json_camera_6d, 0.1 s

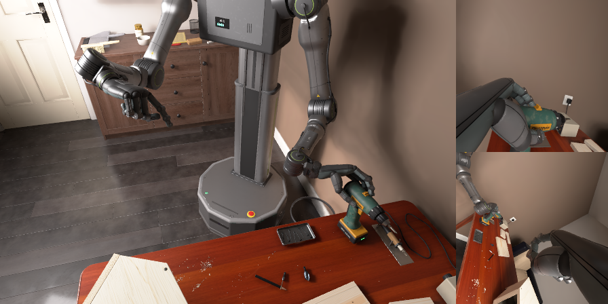R -238 -65 858, 24 96 12, 87 -15 -47, 0, tips 39 93 112, 35 131 144, 6 48 76, -12 45 70, -27 44 65. L 447 150 993, 52 81 -26, -84 54 -1, 47, tips 18 -21 148, 25 -86 149, 5 -86 149, -15 -78 144, -32 -82 130. Camera 936, 0 -76 -65
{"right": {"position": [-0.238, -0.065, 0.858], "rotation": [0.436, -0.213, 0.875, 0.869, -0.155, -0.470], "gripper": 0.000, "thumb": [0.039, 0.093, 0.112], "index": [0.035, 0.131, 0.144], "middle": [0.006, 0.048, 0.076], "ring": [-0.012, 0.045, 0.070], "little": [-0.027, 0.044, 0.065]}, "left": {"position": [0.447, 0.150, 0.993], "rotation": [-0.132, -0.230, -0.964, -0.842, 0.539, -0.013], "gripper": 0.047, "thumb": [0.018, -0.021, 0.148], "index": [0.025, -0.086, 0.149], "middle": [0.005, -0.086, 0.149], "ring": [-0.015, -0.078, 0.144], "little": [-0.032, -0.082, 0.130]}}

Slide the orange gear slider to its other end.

{"right": {"position": [-0.238, -0.065, 0.858], "rotation": [0.436, -0.213, 0.875, 0.869, -0.154, -0.470], "gripper": 0.000, "thumb": [0.039, 0.092, 0.112], "index": [0.035, 0.131, 0.144], "middle": [0.006, 0.048, 0.076], "ring": [-0.012, 0.045, 0.070], "little": [-0.026, 0.044, 0.065]}, "left": {"position": [0.447, 0.151, 0.994], "rotation": [-0.130, -0.228, -0.965, -0.843, 0.538, -0.014], "gripper": 0.048, "thumb": [0.019, -0.022, 0.148], "index": [0.025, -0.087, 0.149], "middle": [0.005, -0.087, 0.149], "ring": [-0.015, -0.080, 0.144], "little": [-0.032, -0.084, 0.130]}}
